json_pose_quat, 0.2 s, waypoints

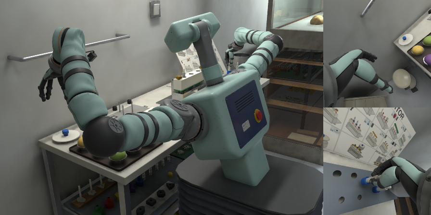R 423 -735 127, 0 1 -100, 85 -53 0, 6, tips 13 28 104, 19 45 104, 5 49 105. L 419 420 273, 0 1 -100, -100 -9 0, 81, tips 13 10 103, 18 -89 104, 3 -90 105. Base. Camera -380 952 592, 57 -74 -37, -80 -60 -4
{"right": {"position": [0.423, -0.735, 0.127], "rotation": [0.003, -0.875, -0.484, -0.002], "gripper": 0.006, "thumb": [0.013, 0.028, 0.104], "index": [0.019, 0.045, 0.104], "middle": [0.005, 0.049, 0.105]}, "left": {"position": [0.419, 0.420, 0.273], "rotation": [0.001, -0.737, 0.675, 0.003], "gripper": 0.081, "thumb": [0.013, 0.010, 0.103], "index": [0.018, -0.089, 0.104], "middle": [0.003, -0.090, 0.105]}, "base": [0.000, 0.000, 0.000]}

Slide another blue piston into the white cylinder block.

{"right": {"position": [0.426, -0.709, 0.161], "rotation": [0.004, -0.869, -0.495, -0.002], "gripper": 0.000, "thumb": [0.013, 0.036, 0.102], "index": [0.019, 0.042, 0.103], "middle": [0.005, 0.043, 0.103]}}
